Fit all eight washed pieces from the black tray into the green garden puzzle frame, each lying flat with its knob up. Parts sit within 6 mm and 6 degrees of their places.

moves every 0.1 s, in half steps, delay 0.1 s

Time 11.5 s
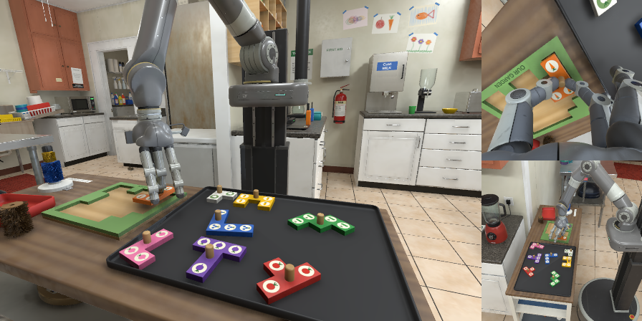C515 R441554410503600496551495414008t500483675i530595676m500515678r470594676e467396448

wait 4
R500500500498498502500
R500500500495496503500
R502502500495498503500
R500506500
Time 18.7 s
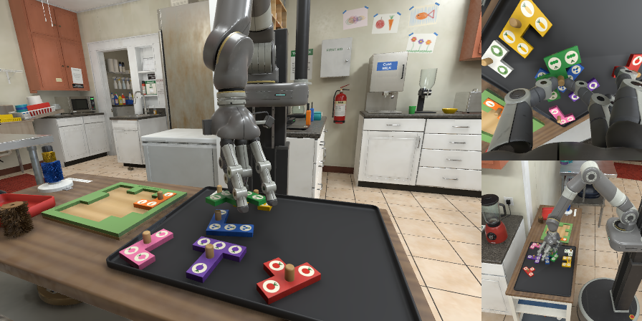C515 R488545381502600495544495410008t500482675i530601674m500513678r470601674e499392434

R366500519500482500500e422512516
R368500520500480500500i500497501r500497501
R370500520500480502500i500496502r500496501
R370498520500480502500
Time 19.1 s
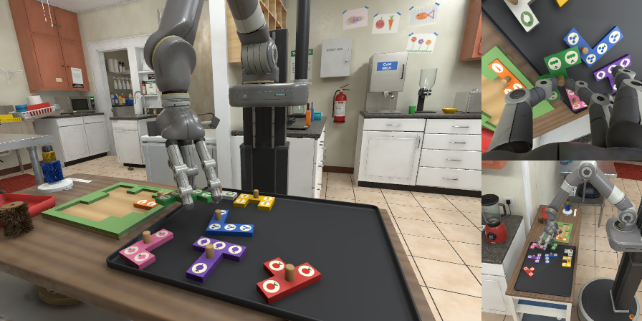C515 R458545385503600496557495418008t500482675i530598675m500513678r470597675e481396438

R372500520500482500500
R383502516500484500500
R402508514500486502500
R431524509500488502500
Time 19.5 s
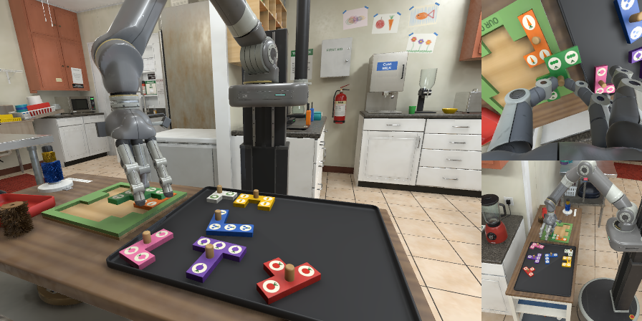C515 R431546389504600497568495427008t500482675i530595677m500513678r470594676e466402443

R458538506
R481536503500498502500
R494524501
R500510500
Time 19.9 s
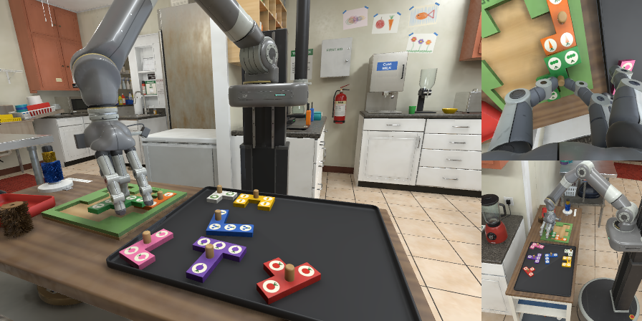C515 R422553390503600497572495430008t500482675i530595677m500513678r470594676e461408442

R500502500
hold
hold
R502498498501504496500
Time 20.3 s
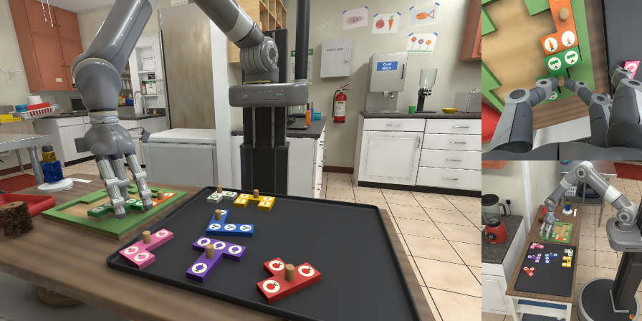C515 R422554391503600497572495430008t500482675i530595677m500513678r470594676e461409442

R501500496503508494500
hold
R500504498
R502506500
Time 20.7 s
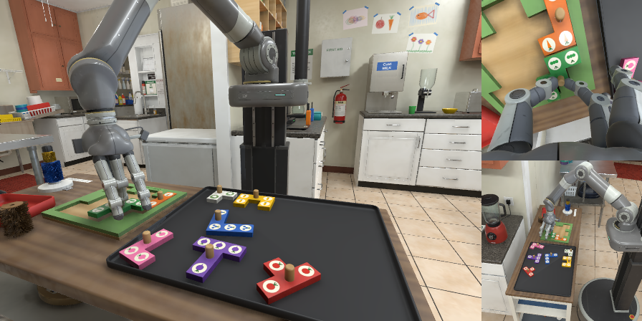C515 R422554390505600498569495428008t500482675i530595677m500513678r470594676e460410441

R502508500
R500510500
R500512500
R500510500
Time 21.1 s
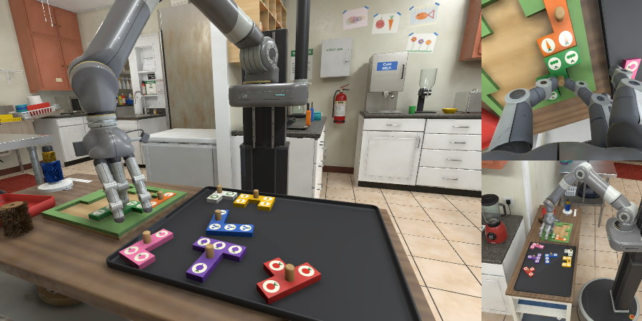C515 R422556390505600498569495428008t500482675i530595677m500513678r470594676e459412440

R502508498
hold
hold
R500500500
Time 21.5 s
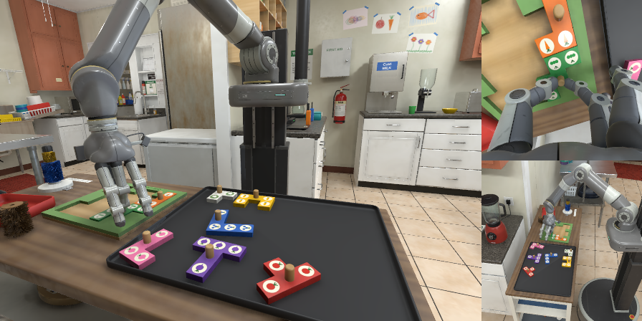C515 R423558390505600498569495428008t500482675i530595677m500513678r470594676e459412440

hold
Rt500514494m500479490
R500500500t500505498m500493497
R500502500t500499500m500501500
Rt500498500m500502500
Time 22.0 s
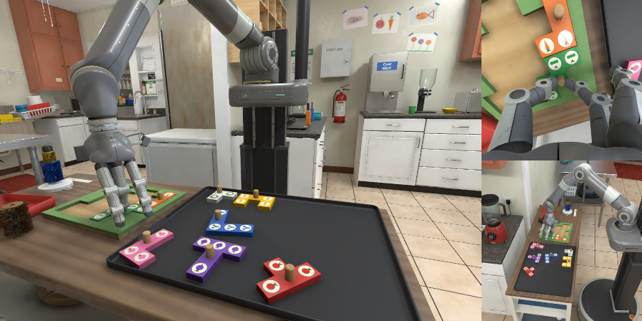C515 R423558390505600498569495428010t500481675i530595677m500515678r470594676e459412440

R500498500t500497500m500503500
R500492500t500496500m500503500
R502480498t500490500i500515492m500510500r500514493
R511462494t500492500i500522487r500517491
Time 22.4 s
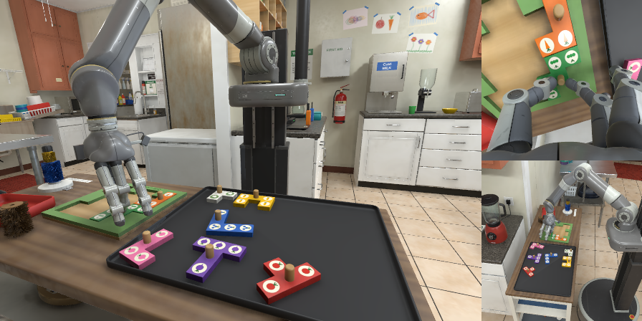C515 R423556390505600498569495428020t500476676i530598675m500519678r470597675e460411440

R525452484500498500500t500495500i500522486r500521488
R550462471i500514490r500515490
R572478455500496500500i500510492r500512491
R590492442500496500500r500508493e555490466
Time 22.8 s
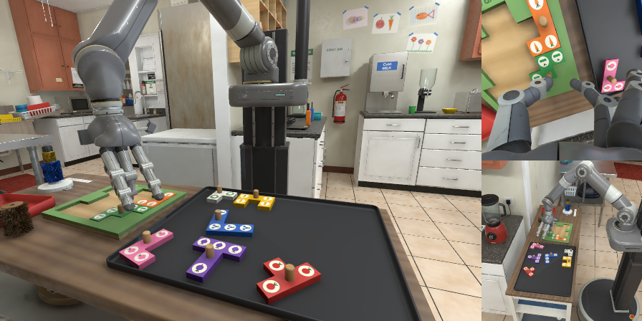C515 R433548383505600497570494429031t500471676i530620661m500526678r470619662e467405439

R604498434500496500500i500504496r500506495
R611500431500494500500i500502498
R611500429500494500500
R611500429500496502500i500501499
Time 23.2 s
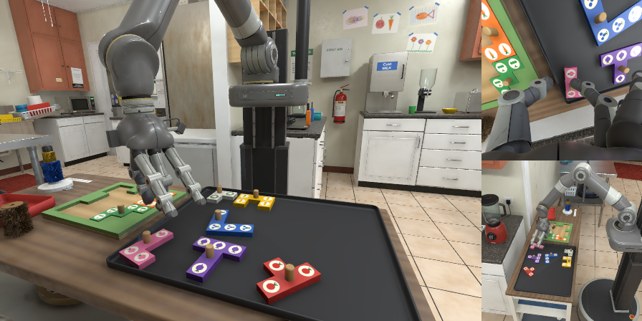C515 R457547368505600498573495432031t500471676i530624657m500526678r470625657e481405430

R613500430500496502500
R613500430500494500500
R611500429498494500500
R611500431498494500500
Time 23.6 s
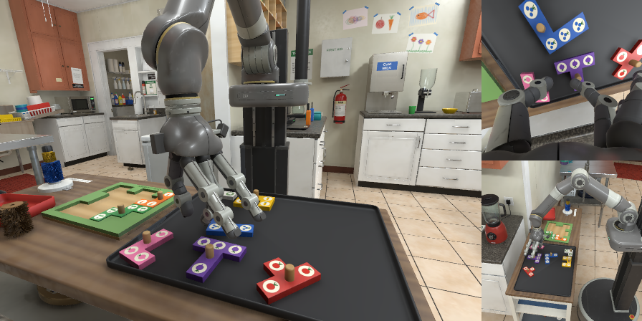C515 R482548352504600498575495434031t500471676i530624657m500526678r470625657e495408422

R611500431
R608500433498496500500
R599502437498494502500
R581510448e553536476
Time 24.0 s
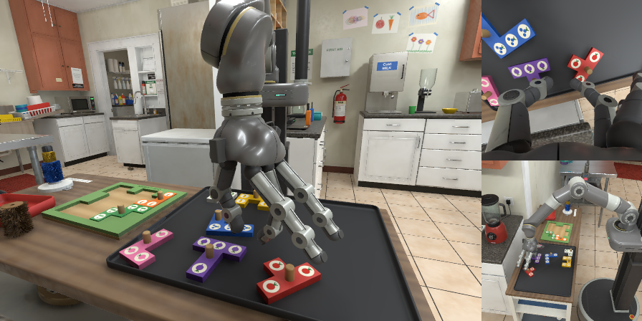C515 R506548338504600497578496437031t500471676i530624657m500526678r470625657e509415415

R560520463498498500500e539536479
R535522478
R514518490
R505510497
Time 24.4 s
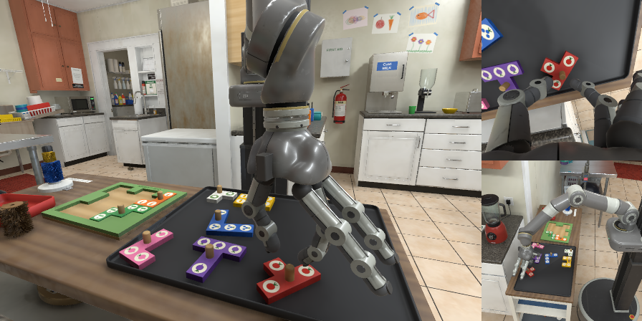C515 R515552332504600497578495438031t500471676i530624657m500526678r470625657e515422412

hold
R500500500500498500500
hold
hold
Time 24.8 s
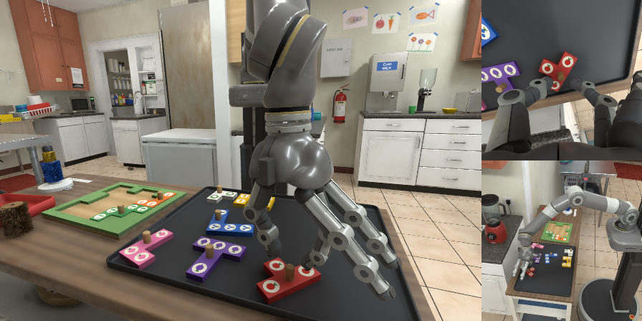C515 R516553332504600497579495439031t500471676i530624657m500526678r470625657e515422412

R500508500t500504500m500496500
R500518500m500495500
R500526500t500504500m500495500
R500526500t500504500m500495500
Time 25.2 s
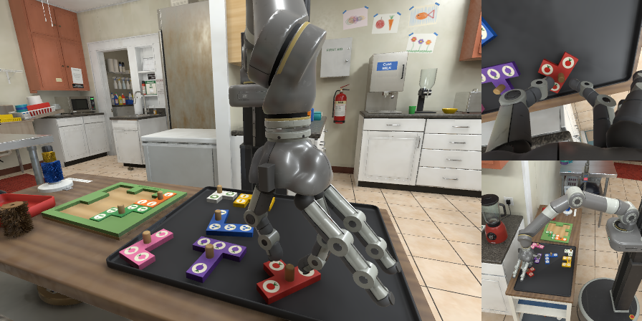C515 R516556332504600497579495439024t500475676i530624657m500522678r470625657e514425411

R500518500t500504500m500495500
R500508500t500504500m500495500
Rt500504500m500495500
Rt500504500m500495500
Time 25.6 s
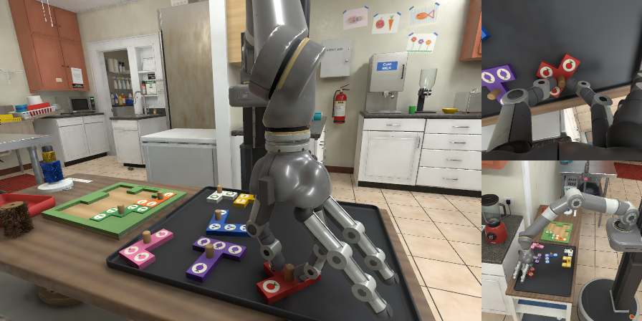C515 R516559332504600497579495439014t500479676i530624657m500517678r470625657e514427410

Rt500504500m500495500
Rt500502499m500495498
R500494500t500509496i500495504m500485493r500494505
R498482502500502500500t500516493i500493506m500475487r500493506
R490460508500508500500t500518492i500492506m500473486r500493506
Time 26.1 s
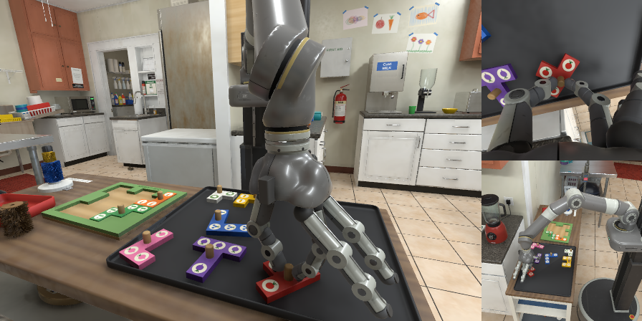C515 R516558332504600497579495438009t500481675i530622659m500514678r470622659e514425411

R480444519500514500500i500492506r500492506
R463446536500528500500i500492506r500492506
R445460553500544500500i500492505r500492506
R426478569500558500500i500492505r500492505
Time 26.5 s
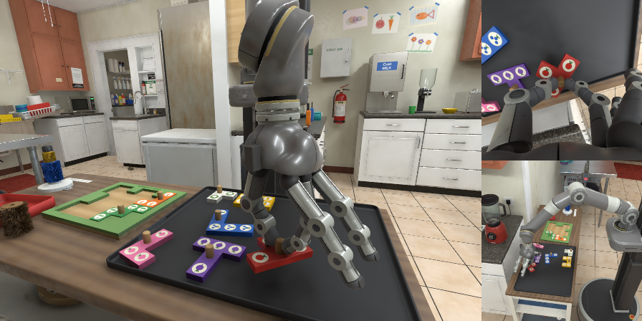C515 R510547338503600496567495426008t500482675i530613666m500513677r470613666e513412417

R413492581502566498500i500492505r500492505
R408498586502570498500i500492505r500492505
R406500588502572500500t500517493i500492504r500492504
R410500589502572500500i500492504
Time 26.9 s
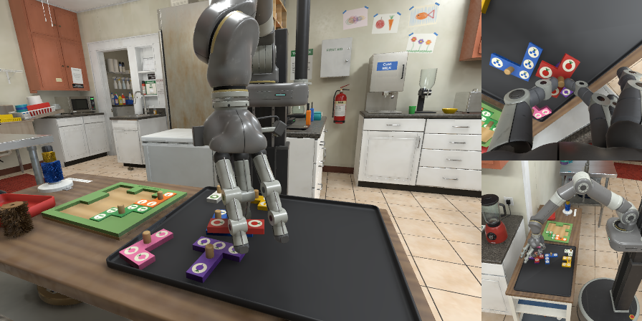C515 R490545356501600495521495402008t500482675i530603672m500513677r470604672e507402424

R408500588502572500500i500493504r500496502e488474522
R408500586502572500500r500495502
R408500586502572500500
R408498588500572500500
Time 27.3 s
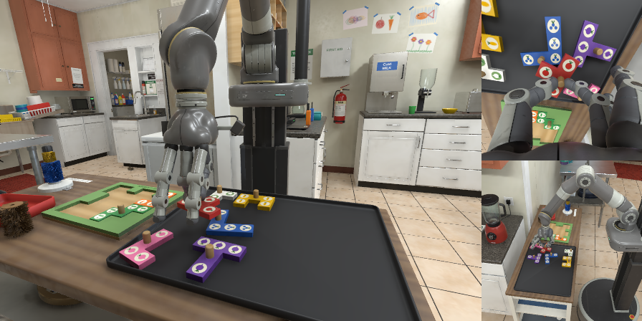C515 R470545375499600495465495406008t500482675i530596676m500513677r470597675e503397429

R408500588500572500500
R406500588502572502500
R408500586502572502500
R411500585502570500500
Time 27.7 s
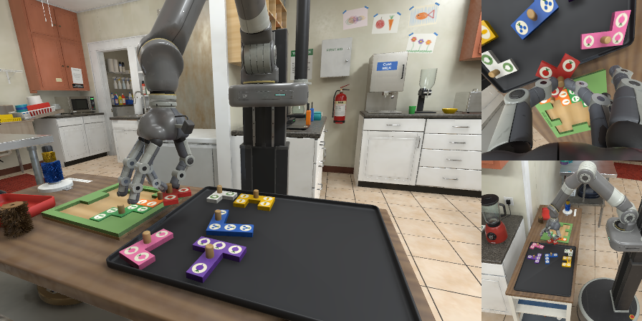C515 R449545395496600497420495440008t500482675i530595677m500513677r470595676e495395432

R411500583502568500500
R423502575500560500500
R438508559500548500500
R458526541502532500500
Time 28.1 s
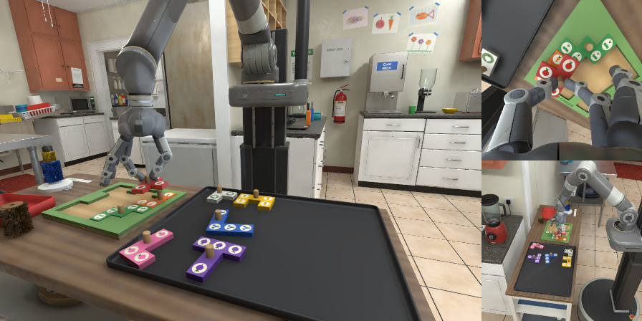C515 R430546412496600499401495485008t500482675i530595677m500513677r470595676e487397433

R476540522502518502500
R490536510500508502500
R498522502
R500510500500500500500
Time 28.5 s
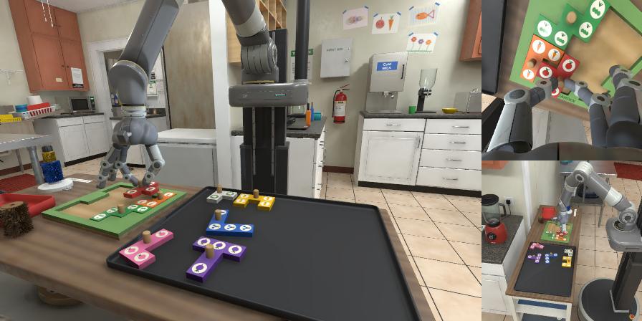C515 R425553417495600500400495498008t500482675i530595677m500513677r470595676e482402431

hold
hold
hold
hold
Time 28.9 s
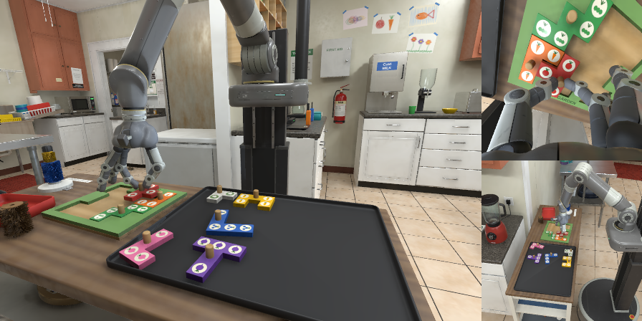C515 R425554417495600500400495498008t500482675i530595677m500513677r470595676e482403431

hold
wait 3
R498502500500498500500
R498504502500496500500
R498506502
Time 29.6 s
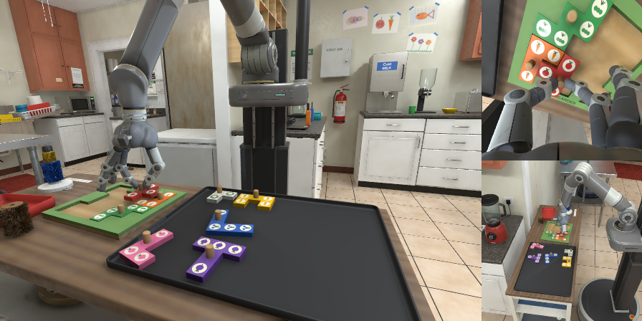C515 R425554417495600500400495497008t500482675i530595677m500513677r470595676e482403431

R500508500
R500510500
R500512500
R502512500
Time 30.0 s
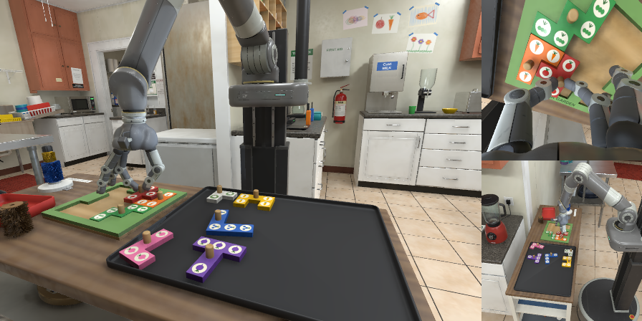C515 R425556417495600500400495496008t500482675i530595677m500513677r470595676e480405431

R502510500
R502504502
hold
hold
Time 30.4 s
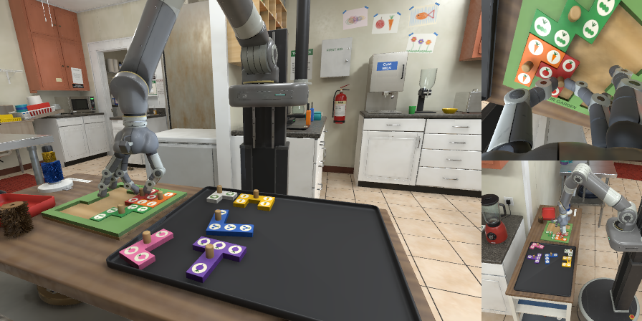C515 R425558417495600500400495496008t500482675i530595677m500513677r470595676e480405430

hold
R500502500t500513495m500480491
Rt500504498m500493497
Rt500499500m500501500
R500498500t500498500m500502500
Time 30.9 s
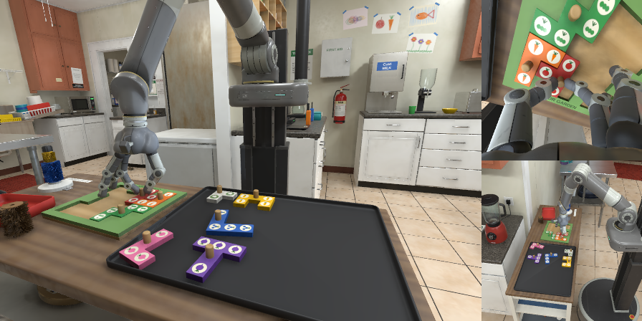C515 R425558417495600500400495496010t500481675i530595677m500515678r470595676e480405430

R500492500t500497500m500503500
R502484500t500496500m500503500
R510466500t500491500i500515492m500510500r500514493
R522454502500498500500t500493500i500520488r500520489
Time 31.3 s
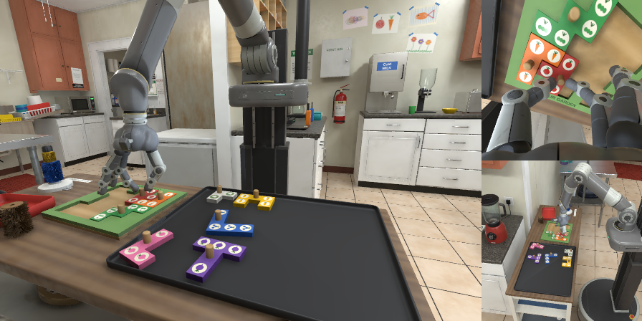C515 R426554417495600500400495496020t500476675i530598675m500519678r470597675e482402432

R544460502500494500500i500521487r500522486e544462513
R568474505500492500500i500515489r500516489
R592488507500488500500i500511492r500511491
R610496509500486500500t500500501i500507494
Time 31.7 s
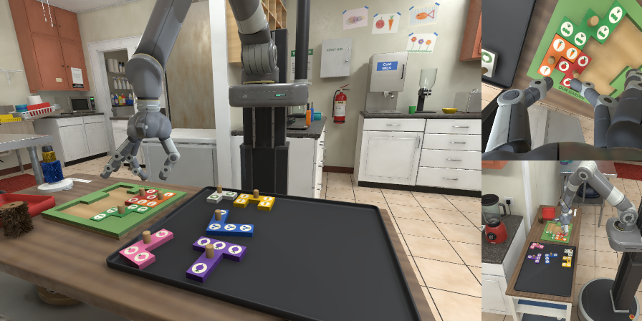C515 R441547418495600499401495490031t500472675i530620661m500526678r470622659e492393435

R618500510502486500500r500502498
R620502511502484498500i500502498r500503497
R614502509500484498500r500503497
R604502510500488498500r500503497
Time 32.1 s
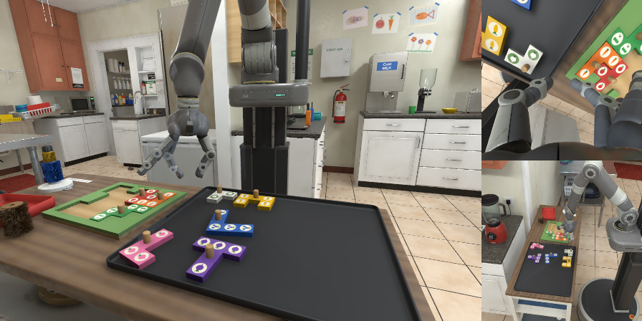C515 R467548420494600499403494478031t500472676i530624657m500526678r470619662e503387439

R582512507500490498500r500503497
R560524503500492498500r500506494
R534524502
R514516501
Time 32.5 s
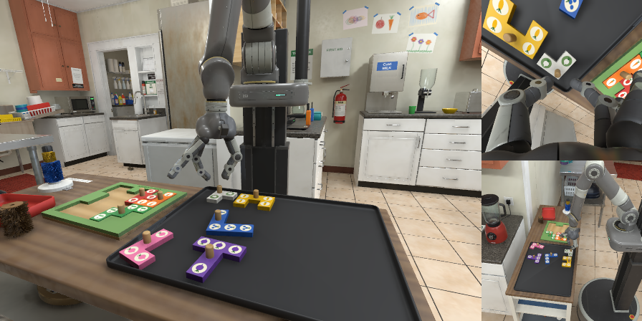C515 R481551422495600499404495473031t500472676i530624657m500526678r470618663e506387438

R506508501
hold
R500500500500498500500
hold
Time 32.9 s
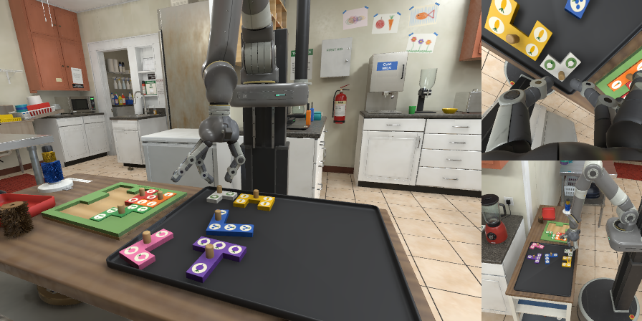C515 R481553422495600499404495472031t500472676i530624657m500526678r470619662e504388438

Rt500505500m500496500
R500508498
R500520498t500506500m500496500
R498526500t500505500m500496500
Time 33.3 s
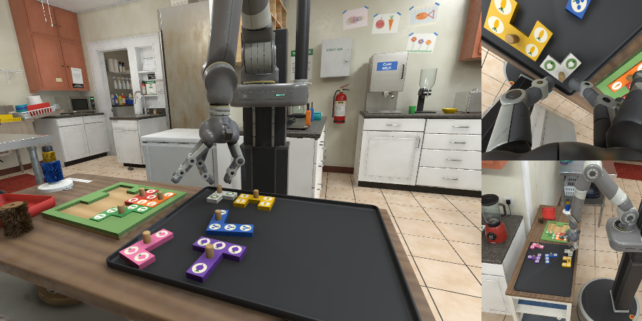C515 R482555422495600499404495472023t500476676i530624657m500523678r470619662e502389436

R500526500t500505500m500496500
R500516500t500505500m500496500
R500508500t500505500m500496500
Rt500505500m500496500
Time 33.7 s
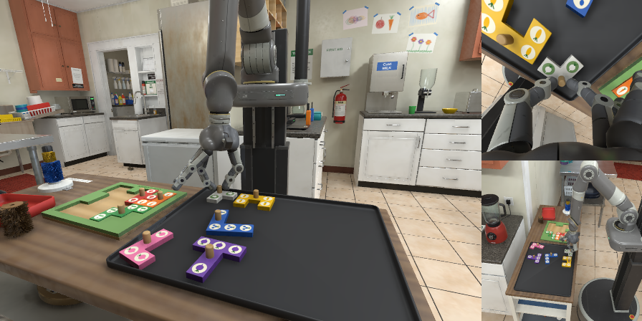C515 R481559421495600499404495472014t500481676i530624657m500518678r470619662e498392434

Rt500505500m500496500
Rt500504498i500499501m500494498r500505495
Rt500510495i500494505m500483493r500502498
R500494502t500517492i500493506m500473487r500498501
R496484501t500518491i500492506m500472486r500495504
